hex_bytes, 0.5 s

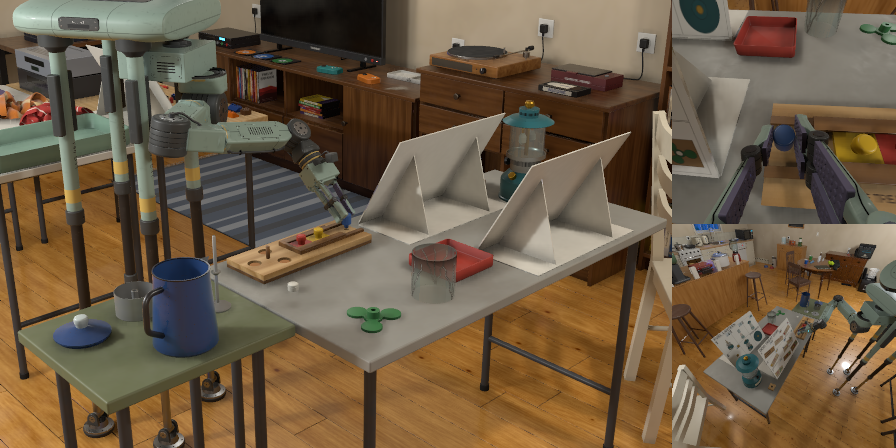R 17 846 2226, 53 69 -49, -68 1 -73, 24. Base. Camera 920, 0 37 93, 100 0 0

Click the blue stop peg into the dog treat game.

7B67FE84B800800800E87800800800
